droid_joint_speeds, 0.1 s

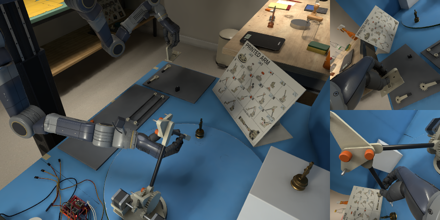R joints 6 19 -17 72 57 -19 55, 655 -40 207, 49 87 2, 82 -45 -35, 5, tips 15 35 124, 20 56 125, 4 55 126, -12 50 122, -28 52 109. L joints 82 31 -14 91 43 -103 -55, 316 552 190, 0 0 -100, -100 5 0, 2, tips 15 -38 124, 22 -56 125, 6 -55 125, -10 -43 56, -22 -42 51. Torso joints 623. Base. Camera 901 -576 816, -37 67 -65, 88 48 -1

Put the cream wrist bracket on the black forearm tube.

[0.04, -0.01, -0.01, 0.04, 0.05, -0.10, -0.06, 1.00, 0.000, 0.000, 0.000, 0.000, 0.000, 0.000, 0.000, 0.000, 0.000, 0.000, 0.000, 0.000, 0.000, 0.000, 0.000, 0.00, 0.00, 0.00, 0.00, 0.00, 0.00, 0.00, 1.00, 0.000, 0.000, 0.000, 0.000, 0.000, 0.000, 0.000, 0.000, 0.000, 0.000, 0.000, 0.000, 0.000, 0.000, 0.000, 0.000, 0.000, 0.000, 0.00]
